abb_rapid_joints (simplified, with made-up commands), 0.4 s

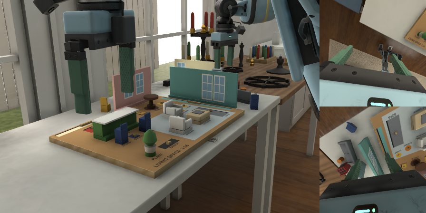R joints 127 85 -97 116 -88 92 -126, 399 -448 176, 0 0 -100, 40 92 0, 68. L joints 8 113 29 122 113 -86 40, 385 377 269, 0 1 -100, 0 -100 -1, 110. Torso joints 409. Base. Camera 119 770 393, 40 -87 -30, -91 -41 -3
T_ROB_R: MoveAbsJ [127.0,85.2,-97.3,116.2,-87.7,92.3,-125.6], v10, fine, tool0;
T_ROB_R: g_MoveTo 68.2;
T_ROB_L: MoveAbsJ [7.7,112.7,29.0,121.9,112.5,-86.1,40.4], v10, fine, tool0;
T_ROB_L: g_MoveTo 110.0;
Set_torso [409.5];
Set_base [0.0,0.0,0.0];

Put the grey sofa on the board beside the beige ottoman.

T_ROB_R: MoveAbsJ [124.5,95.2,-96.2,110.3,-89.8,91.8,-139.3], v300, fine, tool0;
T_ROB_L: MoveAbsJ [8.0,112.8,29.1,121.8,112.7,-86.3,40.4], v10, fine, tool0;
Set_torso [407.7];
Set_base [0.0,-0.2,0.0];
